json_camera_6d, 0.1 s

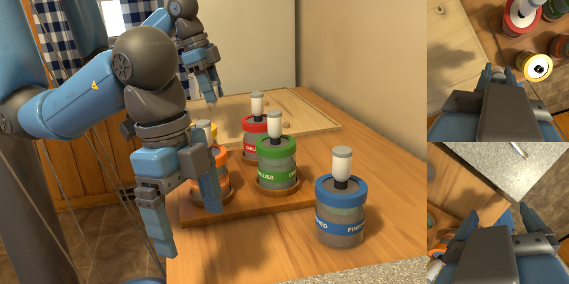R -30 111 476, 22 93 31, -57 38 -73, 94. L 2 -121 900, 34 90 27, -44 40 -80, 29. Base. Camera 410, -10 -91 -39
{"right": {"position": [-0.030, 0.111, 0.476], "rotation": [0.795, 0.017, -0.606, -0.566, 0.378, -0.732], "gripper": 0.094}, "left": {"position": [0.002, -0.121, 0.900], "rotation": [0.834, -0.150, -0.531, -0.439, 0.404, -0.803], "gripper": 0.029}, "base": [0.000, 0.000, 0.000]}

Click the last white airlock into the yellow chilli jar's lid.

{"right": {"position": [-0.030, 0.111, 0.475], "rotation": [0.795, 0.017, -0.606, -0.566, 0.378, -0.732], "gripper": 0.094}, "left": {"position": [-0.016, -0.107, 0.850], "rotation": [0.781, -0.110, -0.615, -0.538, 0.383, -0.751], "gripper": 0.018}, "base": [0.000, 0.000, 0.000]}
